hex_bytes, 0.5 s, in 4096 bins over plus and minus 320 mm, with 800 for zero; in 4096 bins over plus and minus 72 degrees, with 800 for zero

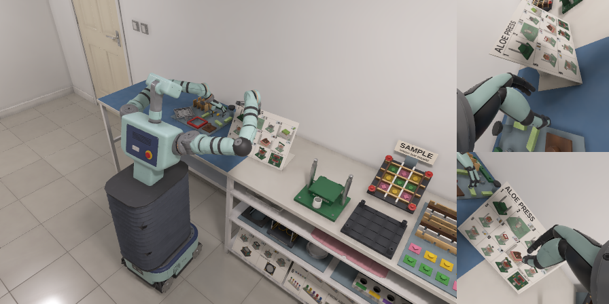R 176 928 1524, -1 100 0, 48 0 88, 1, tips 13 29 105, 14 49 105, 5 36 62. L -39 1070 1787, -1 100 -1, -100 -1 -4, 58, tips 12 -4 105, 18 -74 105, 3 -75 105. Base. Camera 1240, 2 61 79, 100 -3 0

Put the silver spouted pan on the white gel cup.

7FE801801800800800FB88008008008008008008008008008007FE8008008008004748008008008008008008008008008E1AAA9BE
